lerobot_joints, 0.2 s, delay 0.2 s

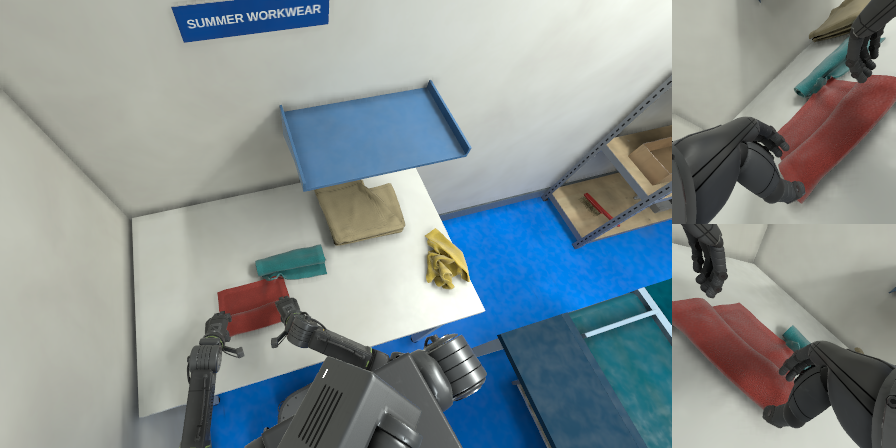R joints -1 2 -42 100 -24 -66 50, 411 25 65, 5 10 -99, 100 -3 5, 42, tips 13 12 104, 17 66 105, 3 66 105, -11 68 102, -23 69 92. L joints -4 31 -19 109 24 -53 10, 442 196 79, 4 -6 -100, -95 30 -5, 42, tips 13 -12 105, 18 -66 105, 3 -67 105, -10 -67 102, -23 -69 92. Torso joints 872. Base. Camera 124 48 1214, 39 -25 -88, -45 -89 6
{"right_j1.pos": -0.7, "right_j2.pos": 1.6, "right_j3.pos": -42.2, "right_j4.pos": 99.6, "right_j5.pos": -24.3, "right_j6.pos": -66.2, "right_j7.pos": 49.8, "right_grip.pos": 52, "right_thumb_x.pos": 12.7, "right_thumb_y.pos": 11.8, "right_thumb_z.pos": 104.5, "right_index_x.pos": 17.5, "right_index_y.pos": 66.5, "right_index_z.pos": 105.2, "right_middle_x.pos": 3.4, "right_middle_y.pos": 66.5, "right_middle_z.pos": 105.1, "right_ring_x.pos": -10.5, "right_ring_y.pos": 67.5, "right_ring_z.pos": 102.3, "right_little_x.pos": -23.3, "right_little_y.pos": 69.3, "right_little_z.pos": 92.2, "left_j1.pos": -4.5, "left_j2.pos": 30.8, "left_j3.pos": -18.8, "left_j4.pos": 108.6, "left_j5.pos": 23.6, "left_j6.pos": -52.7, "left_j7.pos": 9.5, "left_grip.pos": 52, "left_thumb_x.pos": 12.6, "left_thumb_y.pos": -11.9, "left_thumb_z.pos": 104.6, "left_index_x.pos": 17.9, "left_index_y.pos": -66.4, "left_index_z.pos": 105.2, "left_middle_x.pos": 3.5, "left_middle_y.pos": -66.8, "left_middle_z.pos": 105.5, "left_ring_x.pos": -10.2, "left_ring_y.pos": -66.8, "left_ring_z.pos": 101.9, "left_little_x.pos": -23.0, "left_little_y.pos": -68.8, "left_little_z.pos": 91.8, "t1.pos": 871.5, "forward.pos": 0.0, "left.pos": 0.0, "turn_left.pos": 0.0}

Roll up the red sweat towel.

{"right_j1.pos": -1.1, "right_j2.pos": 4.4, "right_j3.pos": -47.2, "right_j4.pos": 91.0, "right_j5.pos": -35.2, "right_j6.pos": -54.8, "right_j7.pos": 63.8, "right_grip.pos": 52, "right_thumb_x.pos": 12.8, "right_thumb_y.pos": 11.1, "right_thumb_z.pos": 104.6, "right_index_x.pos": 17.4, "right_index_y.pos": 66.3, "right_index_z.pos": 105.3, "right_middle_x.pos": 3.3, "right_middle_y.pos": 65.7, "right_middle_z.pos": 104.8, "right_ring_x.pos": -10.6, "right_ring_y.pos": 67.5, "right_ring_z.pos": 102.2, "right_little_x.pos": -23.5, "right_little_y.pos": 69.2, "right_little_z.pos": 91.3, "left_j1.pos": -8.8, "left_j2.pos": 28.7, "left_j3.pos": -19.8, "left_j4.pos": 99.1, "left_j5.pos": 22.4, "left_j6.pos": -33.7, "left_j7.pos": 5.6, "left_grip.pos": 52, "left_thumb_x.pos": 12.6, "left_thumb_y.pos": -12.0, "left_thumb_z.pos": 104.6, "left_index_x.pos": 17.9, "left_index_y.pos": -66.2, "left_index_z.pos": 105.2, "left_middle_x.pos": 3.5, "left_middle_y.pos": -67.4, "left_middle_z.pos": 105.5, "left_ring_x.pos": -10.2, "left_ring_y.pos": -66.8, "left_ring_z.pos": 101.9, "left_little_x.pos": -22.6, "left_little_y.pos": -68.5, "left_little_z.pos": 91.7, "t1.pos": 871.8, "forward.pos": 0.0, "left.pos": 0.0, "turn_left.pos": 0.0}
